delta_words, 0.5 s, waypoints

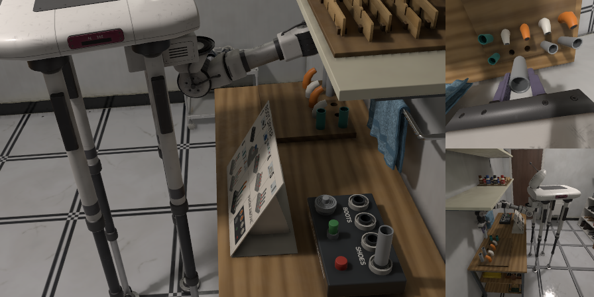R 377 810 1720, 1 100 0, -3 0 100, 34. Base. Camera 1091, -4 58 81, 100 7 0

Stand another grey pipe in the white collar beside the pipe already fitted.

R left 11 down 5 near 196 tipaway 0 close 10 B500500500
